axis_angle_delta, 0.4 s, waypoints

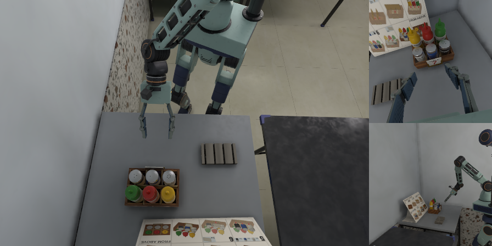R 540 5 182, 59 26 -76, 41 -91 0, 80. Base. Camera 759 194 872, -39 -16 -91, -43 90 3

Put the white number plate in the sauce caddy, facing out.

done
